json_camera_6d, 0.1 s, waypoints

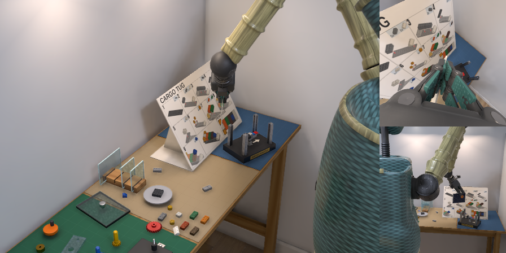R 120 -115 1860, 5 37 93, 100 4 -7, 3. Base. Camera 1116, 0 -86 -52
{"arm": {"position": [0.120, -0.115, 1.860], "rotation": [0.058, -0.928, 0.368, 0.997, 0.035, -0.068], "gripper": 0.003}, "base": [0.000, 0.000, 0.000]}

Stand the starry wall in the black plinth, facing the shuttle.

{"arm": {"position": [0.149, -0.121, 1.880], "rotation": [0.241, -0.913, 0.331, 0.950, 0.152, -0.272], "gripper": 0.000}, "base": [0.000, 0.000, 0.000]}
